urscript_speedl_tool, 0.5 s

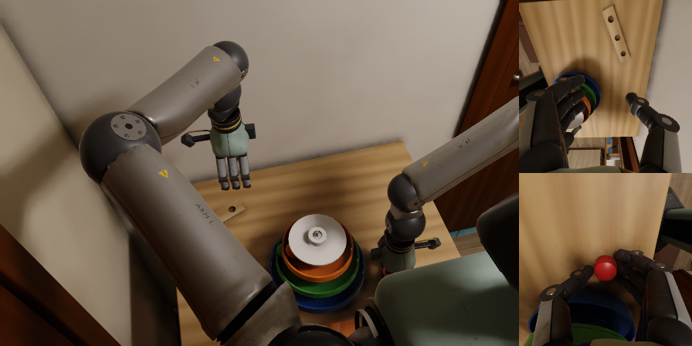R 217 1081 503, -1 100 0, 21 0 -98, 34, tips 0 -27 145, 23 24 146, 0 25 147, -23 23 147. L -124 836 648, 0 100 -1, -6 1 100, 62, tips 0 40 145, 23 -39 147, 0 -39 147, -23 -38 147. Base. Camera 1101, -7 80 60, 100 8 0

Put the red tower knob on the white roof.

speedl(in_tool([0.000, 0.000, 0.003, 0.00, 0.00, 0.00]), a=5) # right
rq_move(222) # right
set_thumb([0.000, 0.011, -0.004]) # right
set_index([0.000, -0.005, -0.002]) # right
set_middle([0.000, -0.005, -0.003]) # right
set_ring([0.000, -0.007, -0.002]) # right
speedl(in_tool([0.000, 0.000, 0.000, 0.00, 0.00, 0.00]), a=5) # left
rq_move(129) # left
set_thumb([0.000, 0.000, 0.000]) # left
set_index([0.000, 0.000, 0.000]) # left
set_middle([0.000, 0.000, 0.000]) # left
set_ring([0.000, 0.000, 0.000]) # left
set_base([0.000, 0.000, 0.000])
